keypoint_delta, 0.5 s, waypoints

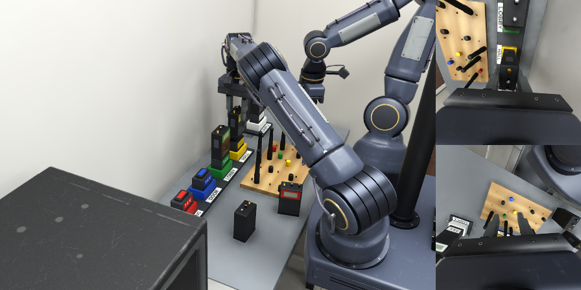R 272 591 1135, 0 100 0, 7 0 -100, 40. L 63 607 1183, 0 100 0, -90 0 44, 35. Base. Camera 763, 0 52 86, 100 -1 0

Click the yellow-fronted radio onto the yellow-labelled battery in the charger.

R500500499500500501499501501 L499511501532500484470500515 B500500500
